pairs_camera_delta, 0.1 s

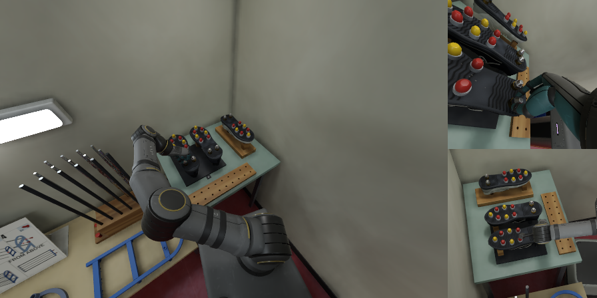R -180 58 687, -1 66 75, 99 -11 11, 5, tips 14 27 104, 18 51 105, 5 38 53. Base. Camera 1490, 0 -67 -75

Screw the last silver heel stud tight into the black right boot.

position x=-1 y=-1 z=+1 rotation rx=-0.7 ry=+18.6 rz=+20.0 grip=-5 thumb thumb_x=+5 thumb_y=+10 thumb_z=-3 index index_x=-1 index_y=-10 index_z=-3 middle middle_x=+0 middle_y=+0 middle_z=+0 | base forward=+0 left=+0 turn_left=+0.0
